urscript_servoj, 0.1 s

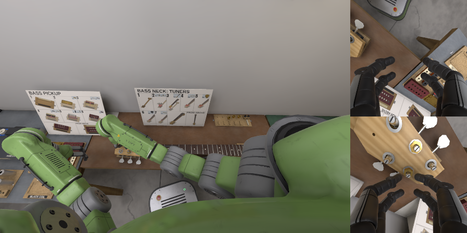R joints -48 18 26 62 137 116 72, 461 195 80, 18 9 -98, -44 90 0, 23, tips 18 -20 147, 18 20 146, -18 18 146, -18 -18 146. L joints 35 -28 80 60 123 145 20, 386 412 134, 0 -1 -100, -39 92 0, 55, tips 19 36 147, 18 -36 147, -18 -36 147, -18 35 147. Torso joints 830. Base. Head -16 57. Camera 100 -17 783, 52 -15 -84, -28 -96 0
servoj([-0.8372, 0.3073, 0.4586, 1.0788, 2.3854, 2.0286, 1.2597]) # right
rq_move(208) # right
set_thumb([0.018, -0.020, 0.147]) # right
set_index([0.018, 0.020, 0.146]) # right
set_middle([-0.018, 0.018, 0.146]) # right
set_ring([-0.018, -0.018, 0.146]) # right
servoj([0.6125, -0.4940, 1.3886, 1.0442, 2.1412, 2.5252, 0.3570]) # left
rq_move(143) # left
set_thumb([0.019, 0.036, 0.147]) # left
set_index([0.018, -0.036, 0.147]) # left
set_middle([-0.018, -0.036, 0.147]) # left
set_ring([-0.018, 0.035, 0.147]) # left
set_torso([0.830])
set_base([0.000, 0.000, 0.0000])
set_head([-0.2794, 0.9951])

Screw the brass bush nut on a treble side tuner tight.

servoj([-0.8036, 0.2844, 0.4950, 1.0634, 2.5001, 2.0071, 0.7761]) # right
rq_move(207) # right
set_index([0.018, 0.021, 0.146]) # right
set_middle([-0.018, 0.019, 0.147]) # right
set_ring([-0.018, -0.020, 0.147]) # right
servoj([0.6124, -0.4952, 1.3891, 1.0454, 2.1410, 2.5250, 0.3571]) # left
set_index([0.018, -0.035, 0.146]) # left
